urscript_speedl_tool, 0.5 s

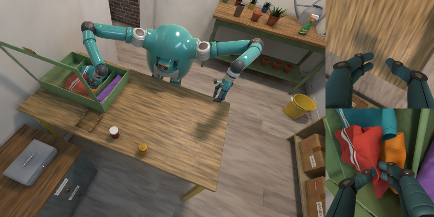R -436 939 839, -53 82 20, 76 57 -30, 0, tips 0 -11 145, 12 4 147, -12 5 146. L 415 797 671, -21 96 -17, -2 17 98, 25, tips 0 22 146, 12 -20 147, -12 -21 146. Base. Camera 1021, 8 81 58, 100 -9 0

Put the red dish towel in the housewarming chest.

speedl(in_tool([0.000, 0.001, -0.003, 0.00, 0.00, 0.00]), a=5) # right
rq_move(186) # right
set_thumb([0.000, -0.071, 0.023]) # right
set_index([0.000, 0.079, 0.017]) # right
set_middle([0.000, 0.075, 0.016]) # right
speedl(in_tool([0.000, 0.000, 0.000, 0.00, 0.00, 0.00]), a=5) # left
rq_move(203) # left
set_thumb([0.000, 0.000, 0.000]) # left
set_index([0.000, 0.000, 0.000]) # left
set_middle([0.000, 0.000, 0.000]) # left
set_base([0.000, 0.000, 0.000])
